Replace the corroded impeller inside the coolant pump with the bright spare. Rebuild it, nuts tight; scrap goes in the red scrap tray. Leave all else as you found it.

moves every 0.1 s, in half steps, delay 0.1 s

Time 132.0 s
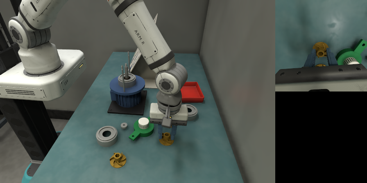C535 R520621352500600500401500514030e467491383

R493438502
R472416504
R447414508500500500540
R426422516500500500540
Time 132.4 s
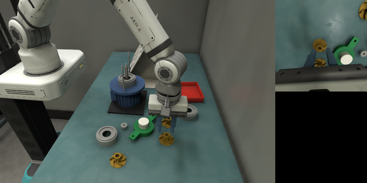C535 R516608353500600500401500514030e459480387

R413434527500500500540
R408446538500500500540
R410452551500500503539
R417460565
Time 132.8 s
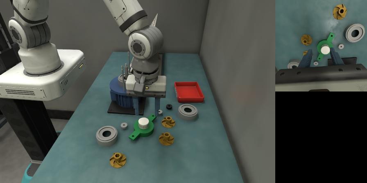C535 R499595359501600500401501514060e444465394

R426466578
R439474591500500500500
R454478598
R472484607
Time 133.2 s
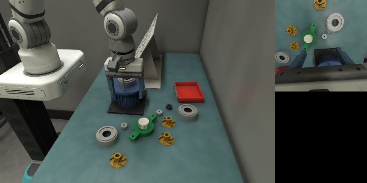C535 R485588376500600499401501514085e433456406

R487492612
R502500613
R513508604
R516522577
